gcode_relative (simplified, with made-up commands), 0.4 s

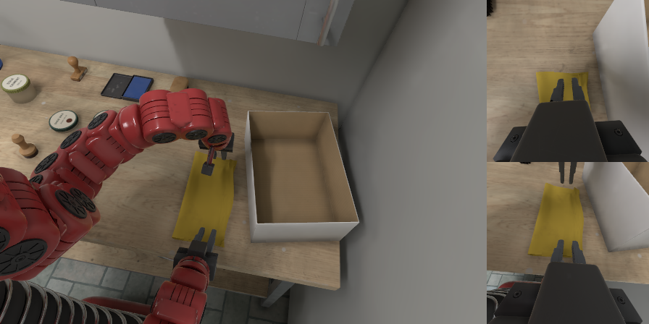R 317 331 924, -1 76 -65, 100 2 1, 16. L 296 556 926, -1 30 -95, 100 8 1, 16. Camera 393 101 1599, -3 55 -83, 98 17 7

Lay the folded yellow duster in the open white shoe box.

T1 G91 G1 X-0.1 Y0.1 Z0.0
T2 G91 G1 X-0.1 Y0.1 Z0.0
